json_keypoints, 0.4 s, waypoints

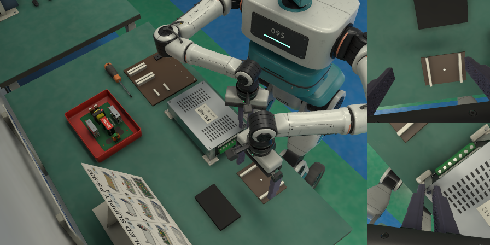R 337 25 84, 0 0 -100, 48 -88 0, 15. L 519 191 167, 0 0 -100, -26 -97 0, 128. Base. Camera 1035 475 1267, -40 -43 -81, -65 75 -8
{"right": {"points": [337.4, 24.7, 204.1, 329.2, 40.3, 84.1, 345.6, 9.8, 84.0]}, "left": {"points": [518.9, 191.2, 287.3, 499.9, 119.7, 167.3, 537.8, 262.8, 167.3]}, "base": [0.0, 0.0, 0.000]}

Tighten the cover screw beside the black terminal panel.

{"right": {"points": [337.9, 24.7, 204.0, 327.6, 26.4, 84.1, 347.4, 23.6, 84.0]}, "left": {"points": [518.9, 191.2, 287.3, 500.0, 119.7, 167.3, 537.9, 262.7, 167.3]}}
